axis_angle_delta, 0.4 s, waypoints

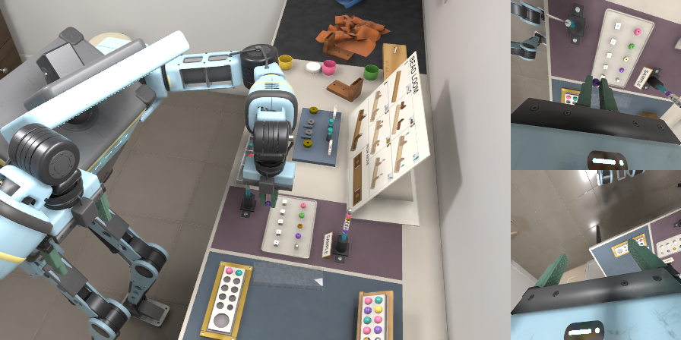R 326 -236 337, 0 0 -100, 0 100 0, 110. L 516 133 129, 0 0 -100, 97 23 0, 14. Base. Camera 790 -550 1031, -28 62 -73, 91 42 0

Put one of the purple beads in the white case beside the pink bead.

right position: 0.0 0.0 0.0
left position: -2.0 -13.2 -1.9; rotation: -0.67 -0.74 -0.05 0.2; gripper: 1.0
base: 0.0 0.0 0.0
